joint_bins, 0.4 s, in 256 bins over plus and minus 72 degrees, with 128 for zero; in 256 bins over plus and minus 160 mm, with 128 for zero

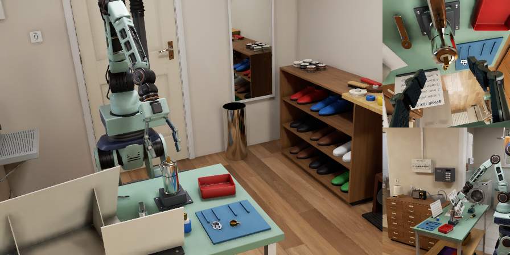R joints 10 12 16 131 -42 5 40, 524 42 208, 54 4 -84, -9 100 -1, 85. Torso joints 442. Base. Camera 1865 -289 838, -88 29 -37, 34 94 -8

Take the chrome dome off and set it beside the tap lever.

94 134 91 130 120 116 139 157 128 128 128 128
